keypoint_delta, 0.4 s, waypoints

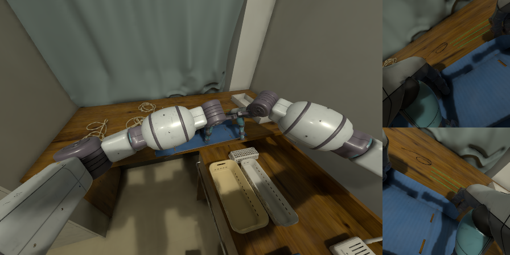R 249 480 568, -1 100 0, -20 0 98, 119, tips 21 -35 139, 30 146 142, 6 132 152. L 69 487 516, 1 100 0, 29 0 -96, 56, tips 21 -19 153, 30 -96 154, 6 -96 154. Base. Head -9 40. Camera 610, 0 64 77, 100 0 0

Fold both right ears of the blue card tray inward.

R501499501493500513503500487t501533514i499473512m500483503 L501510500499500495497500504t500500500i500500500m500500501 B500500500
